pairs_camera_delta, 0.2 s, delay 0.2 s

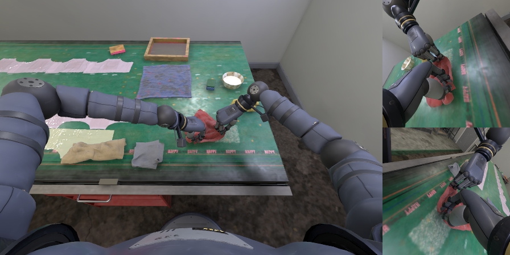R 145 16 706, -3 58 81, -96 22 -19, 0, tips 16 41 123, 24 55 126, 6 52 125, -11 43 56, -22 42 51. L 22 50 682, 3 56 83, -92 33 -19, 0, tips 17 -40 123, 24 -55 126, 7 -52 125, -10 -43 56, -22 -42 51. Base. Head 0 55. Camera 1499, 0 -57 -82

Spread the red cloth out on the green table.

R: position x=-2 y=-3 z=-3 rotation rx=+0.0 ry=+0.5 rz=+0.6 thumb thumb_x=+2 thumb_y=+17 thumb_z=-7 index index_x=-3 index_y=-11 index_z=-5 middle middle_x=+0 middle_y=-9 middle_z=-5 ring ring_x=+0 ring_y=+0 ring_z=+0 little little_x=+1 little_y=+0 little_z=+0 | L: position x=-2 y=-4 z=-3 rotation rx=+0.0 ry=+0.5 rz=+1.5 thumb thumb_x=+0 thumb_y=-16 thumb_z=-6 index index_x=-3 index_y=+11 index_z=-5 middle middle_x=-1 middle_y=+9 middle_z=-5 ring ring_x=+0 ring_y=+0 ring_z=+0 little little_x=+0 little_y=+0 little_z=+0 | base forward=+0 left=+0 turn_left=+0.0
